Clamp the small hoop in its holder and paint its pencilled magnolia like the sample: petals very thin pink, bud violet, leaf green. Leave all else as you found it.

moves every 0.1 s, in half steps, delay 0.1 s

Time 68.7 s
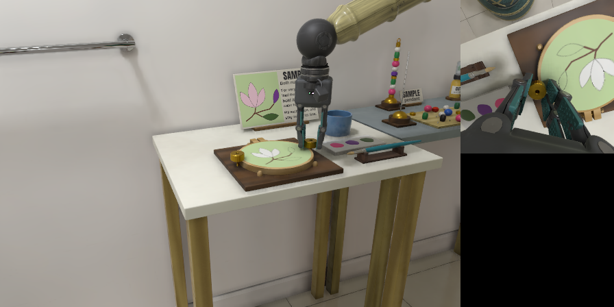C522 R548574458500600500412500547029e657468467

R500498500500606500500
R500498500500606500500
R500498500500606500500e499490497
R500498500500604500500
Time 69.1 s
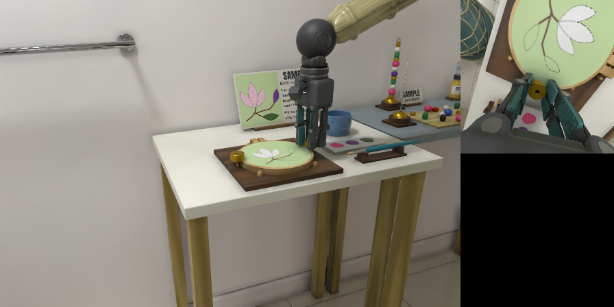C522 R548574458500600500480500598029e656465467

R502498501502604501500
R500498500502604501500
R500498500500606500500
R500498500500606500500
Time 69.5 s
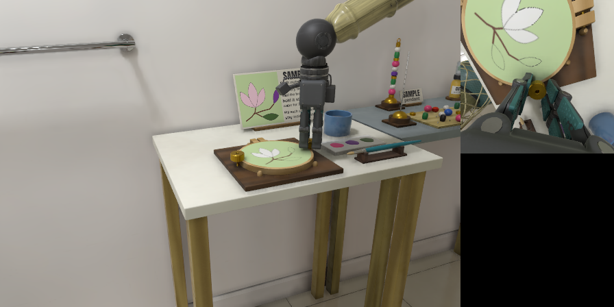C522 R548574458500600500547500589029e654462466

R501498498502604501500e498488496
R501498498502604501500
R501498498500604500500
R501498498500606500500
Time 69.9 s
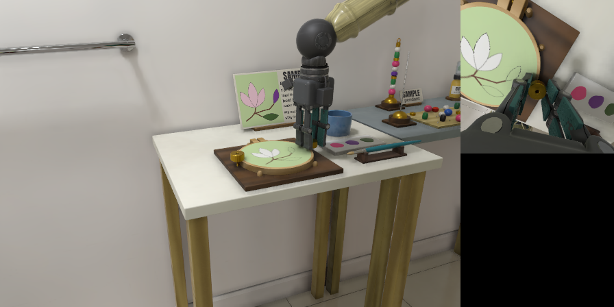C522 R548574458500600500595500531029e653459465

R501498498500606500500
R501498498500604500500
R501498498500606500500
R501498498500604500500e488482493
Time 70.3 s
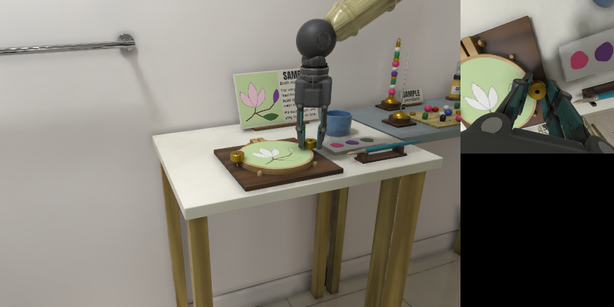C522 R548574458500600500584500446029e650454463

R501498498500606500500
R501498498500598500500
R501496498500562500500
R500496500500522500500
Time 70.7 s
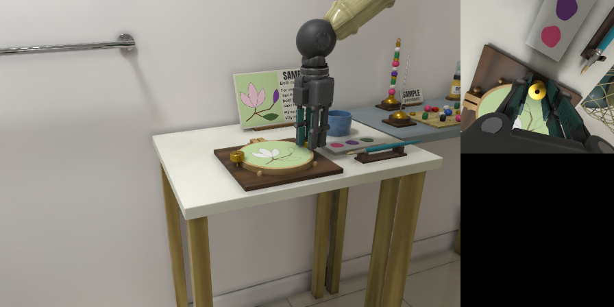C522 R548574458500600500544499410029e648450462

hold
hold
R500498500500486500510
R500498500500468500508
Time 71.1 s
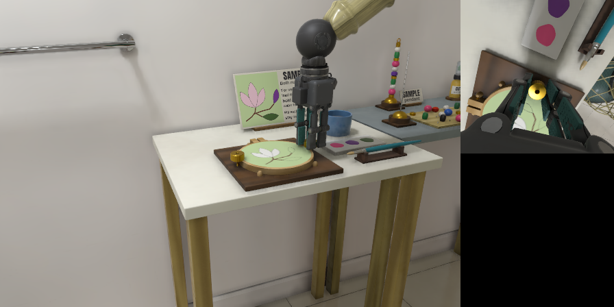C522 R548574458500600499545499411030e648450462

R501498498500438500500
R501500498500410500500
R498500499500396500500e519528511
R498500499500394500500
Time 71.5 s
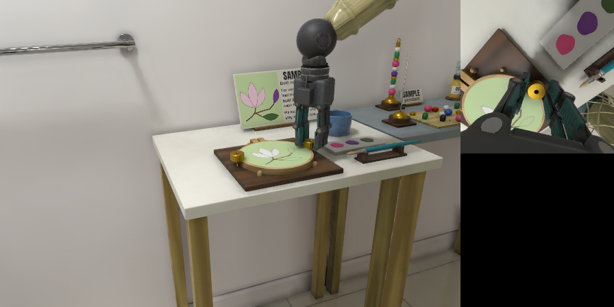C522 R548574458500600499592499460037e651454463

R500502500500396500500
R500500500500394500500
R501500498500396500500
R499498497500396500500
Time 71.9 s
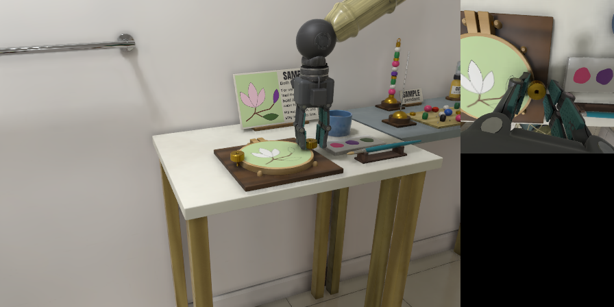C522 R548574458500600500596500527037e653459465

R498498499500396500500
R498500499500396500500
R500500500500396500500e512522507
R501500498500394500500
